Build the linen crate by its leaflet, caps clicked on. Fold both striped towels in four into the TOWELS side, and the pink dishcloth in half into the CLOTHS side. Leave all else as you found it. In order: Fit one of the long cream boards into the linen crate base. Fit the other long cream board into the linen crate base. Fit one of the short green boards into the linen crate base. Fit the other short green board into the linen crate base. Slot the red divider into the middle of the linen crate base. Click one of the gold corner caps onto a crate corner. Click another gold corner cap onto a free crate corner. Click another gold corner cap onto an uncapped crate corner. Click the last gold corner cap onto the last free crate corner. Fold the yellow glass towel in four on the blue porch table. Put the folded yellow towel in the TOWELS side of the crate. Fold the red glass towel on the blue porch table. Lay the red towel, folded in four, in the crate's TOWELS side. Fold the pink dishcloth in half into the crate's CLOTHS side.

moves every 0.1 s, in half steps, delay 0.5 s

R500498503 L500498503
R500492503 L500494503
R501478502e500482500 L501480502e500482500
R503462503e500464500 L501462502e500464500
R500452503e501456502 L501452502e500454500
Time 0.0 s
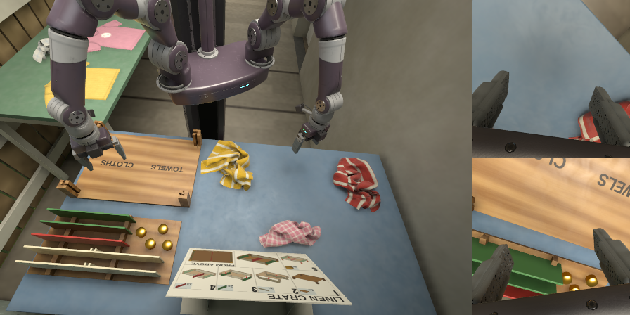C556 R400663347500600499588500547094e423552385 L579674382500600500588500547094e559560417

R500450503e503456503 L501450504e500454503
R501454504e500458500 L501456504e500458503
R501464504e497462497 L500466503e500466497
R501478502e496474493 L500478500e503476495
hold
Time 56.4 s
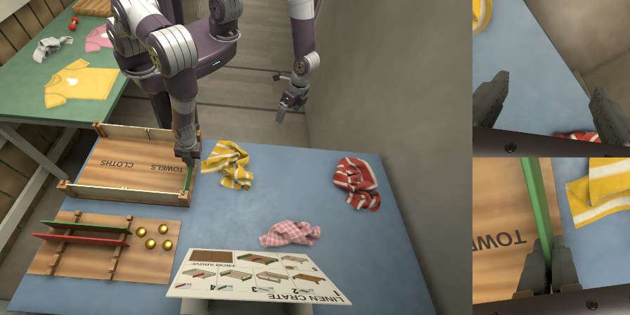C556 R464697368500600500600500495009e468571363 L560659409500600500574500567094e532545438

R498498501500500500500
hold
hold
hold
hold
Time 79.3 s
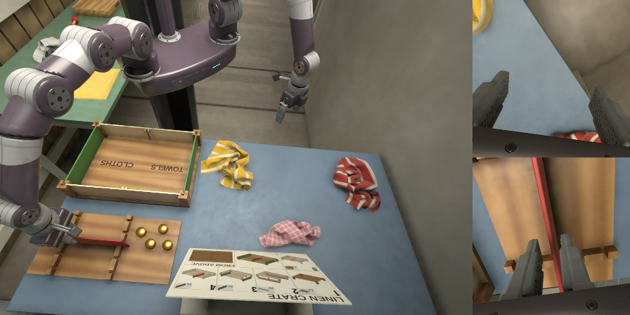C556 R384686291500600500496500400023e399586343 L560659409500600500574500567094e531546439

R500534503
R500538503
R501534504
R503524503
R501516502
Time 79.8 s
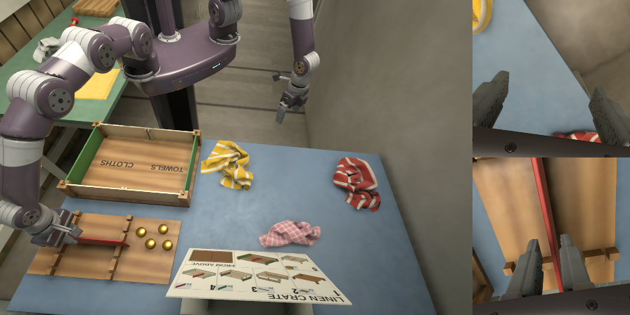C556 R384689291500600500496500400023e398589342 L560659409500600500574500567094e531546439

R500508503
hold
hold
hold
R500498503500500500476
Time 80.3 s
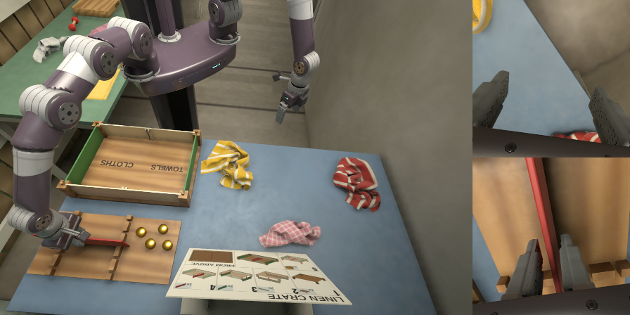C556 R384699291500600500496500400023e398597342 L560659409500600500574500567094e531546439

hold
hold
hold
hold
hold
hold
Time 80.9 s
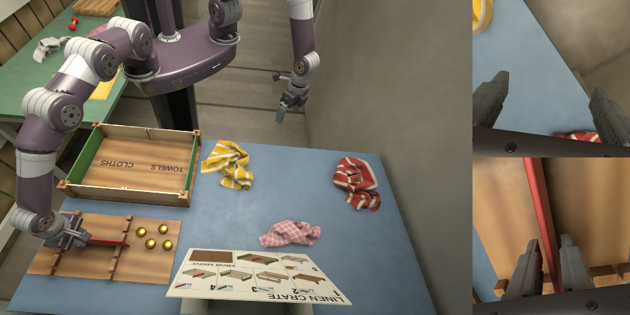C556 R384700291500600500496500400010e398598342 L560659409500600500574500567094e531546439

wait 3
R500478503
R500454503
R501432502
R501418502
R500414503
R501418507500498500500
R506428522500490500500
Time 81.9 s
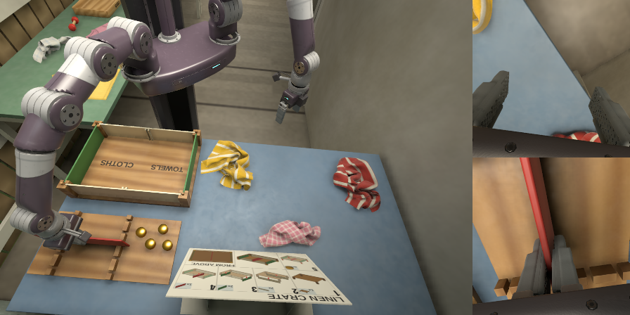C556 R384697291500600500495500400009e398593342 L560659408500600501574500567094e531546439

R512444538502480499500
R516466552502474499500
R519484558500470500500
R519494561500468500500
R519496561503468500500
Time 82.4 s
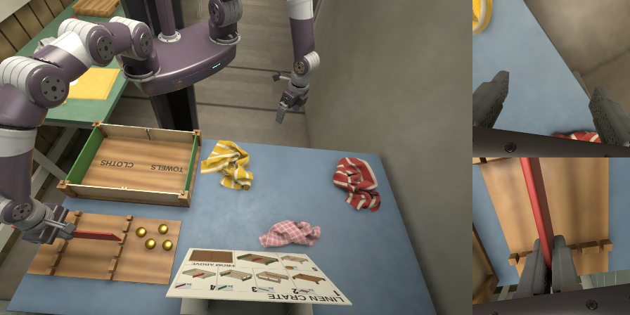C556 R384676292500600499497499400009e399574345 L560659409500600501574500567094e531546439

R519496561502470499500
R520496559502470499500
R519494561500468500500
R519494561500468500500
R519496561502470499500
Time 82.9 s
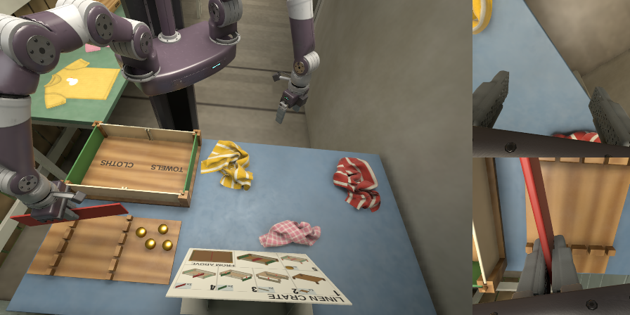C556 R388670306500600499524499403009e402560352 L560659409500600500574500567094e531546439

R517496559502470499500
R519496558500468500500
R519498558502468499500
R518498556502470499500
R518498556500470500500
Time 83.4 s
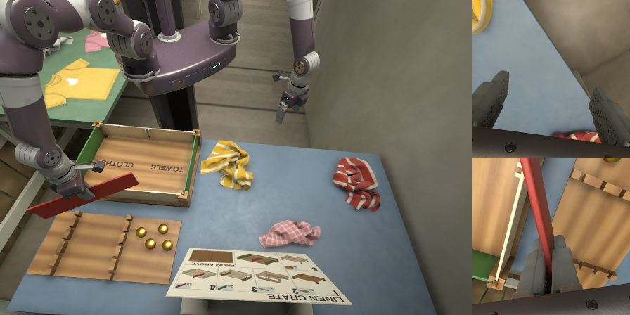C556 R394669322500600499552500415009e404552358 L560659409500600500574500567094e531546439

R518498556500470500500
R518498556502470499500
R519498555502470499500
R518498554500470500500
R516498555500470500500
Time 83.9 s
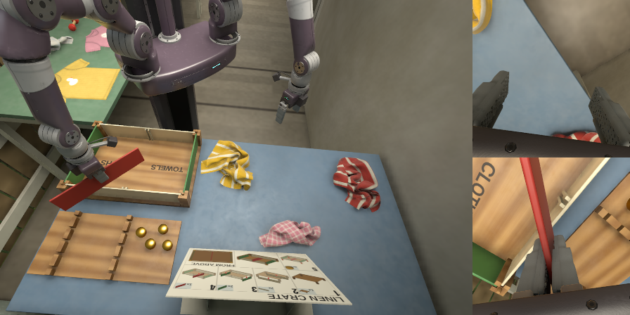C556 R399669338500600500575500434009e405547363 L560659409500600500574500567094e531546439

R518498556500468500500
R519500555502468499500
R519500555502470499500
R518500556500470500500
R516504555500472500500e503504500 Le498500501
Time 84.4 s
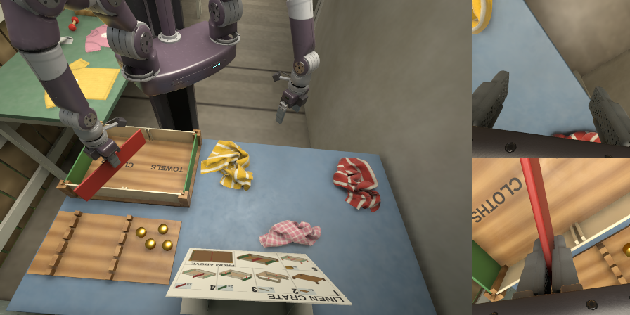C556 R403670353500600500591500459009e407544368 L560659409500600500574500567094e531546439

R510516539502482499500
R505526517502492499500
R501518504
hold
hold
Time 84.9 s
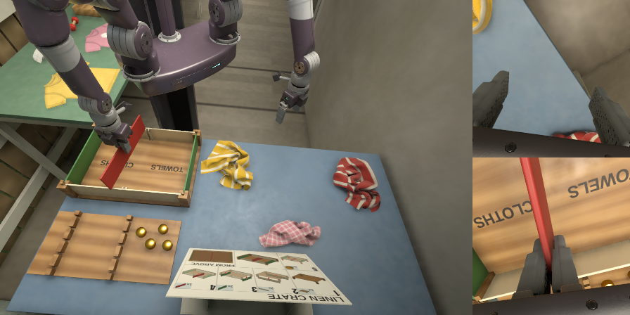C556 R408670368500600500599500488009e409544370 L560659409500600500574500567094e531546439

hold
R500500506498500501500
R500504506
R498508504498498501500
R498510504
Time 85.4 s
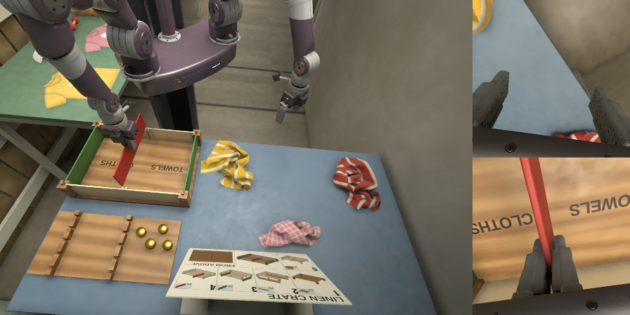C556 R410674371500600501600500495009e408548367 L560659409500600501574500567094e531546439

R500508503498500501500
R500506503
hold
hold
hold
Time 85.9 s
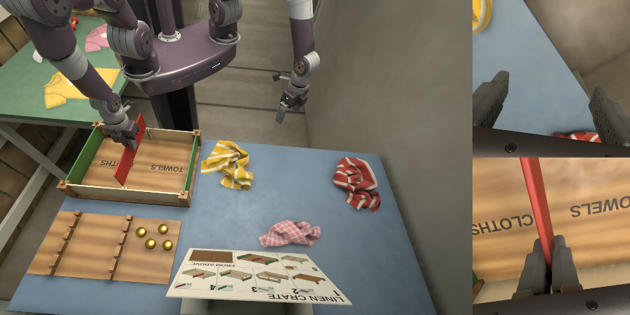C556 R409676372499600500600501495009e408550366 L560659409500600500574500567094e531546439

R498498501
R500500500
R500500500499502498500
R498502501
R498504501500500500500
R500506503
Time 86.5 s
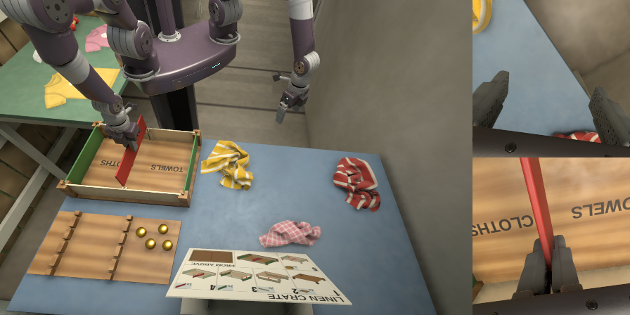C556 R409677372499600499600501495009e408551365 L560659409500600500574500567094e531546439

R500508503
R498508501
R500508503
R500510503
R500510503
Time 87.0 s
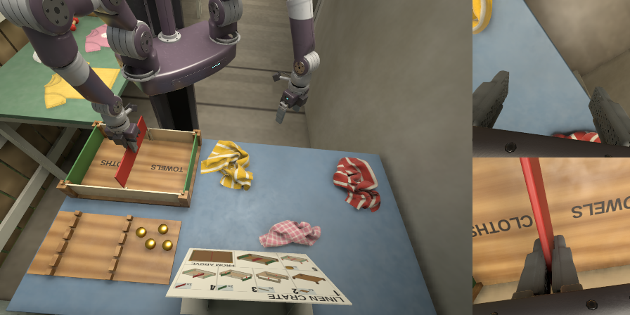C556 R409679371499600499600501495009e407553364 L560659409500600500574500567094e531546439

R500508503
R500508503
R500508503
R500510503
R500510503
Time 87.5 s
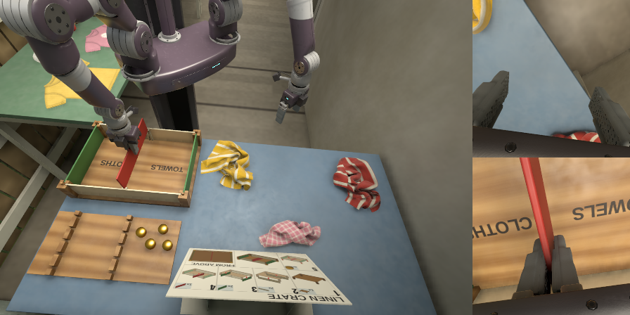C556 R409682371499600499600501495009e407556362 L560659409500600500574500567094e531546439

R500508503
R500508503
R500510503
R500508503
R500508503
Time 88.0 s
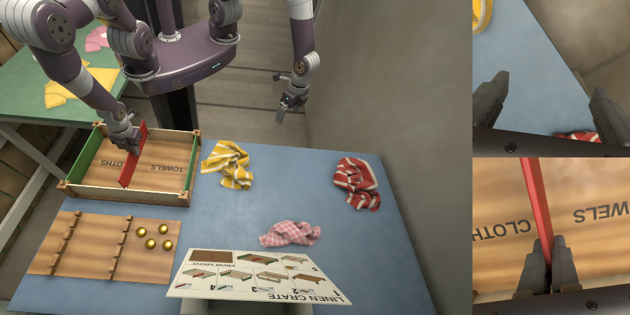C556 R409685371499600499600501495009e406560361 L560659409500600500574500567094e531546439

R500510503
R500510503
R500508503
R500508503
R500508503
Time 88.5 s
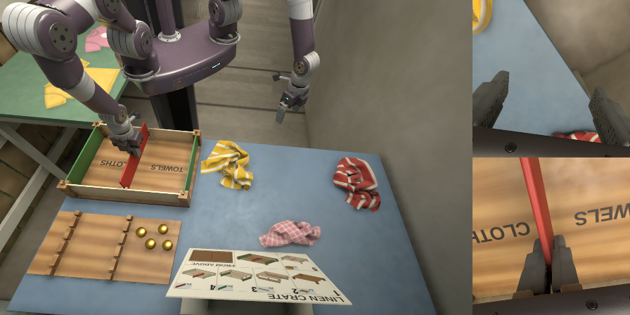C556 R409688371499600499600501495009e406563360 L560659409500600500574500567094e531546439

R500510503
R500510503
R500508503
R500508503
R500508503
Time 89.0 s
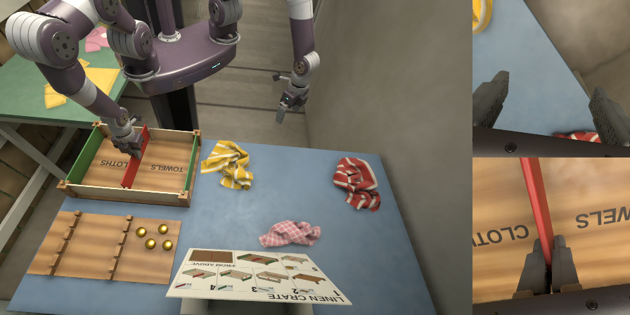C556 R409691371499600499600501495009e406566358 L560659409500600500574500567094e531546439

R498508504
R498510504
R501510504
R501510504
R500508503
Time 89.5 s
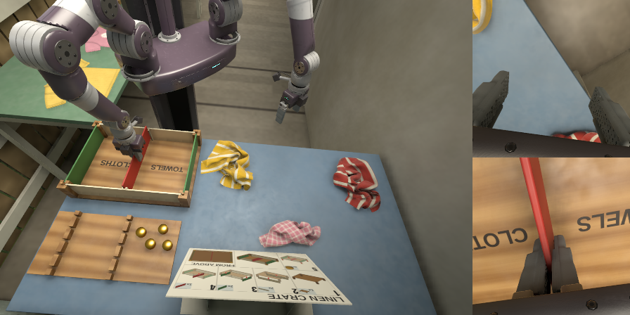C556 R409694371499600499600501495009e405570357 L560659409500600500574500567094e531546439

R500508503
R501508504
R501506504
R500498503
hold
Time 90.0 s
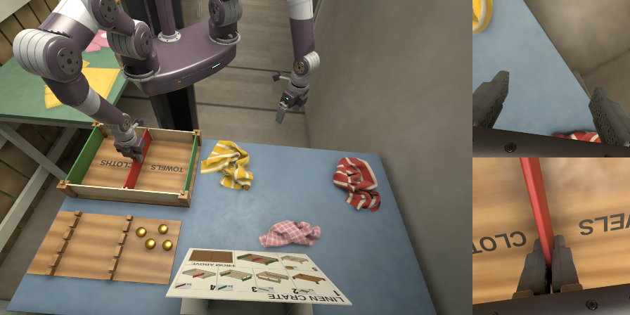C556 R409698371499600500600501495009e405573356 L560659409500600500574500567094e531546439

hold
hold
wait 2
R500498503500500500514
hold
hold
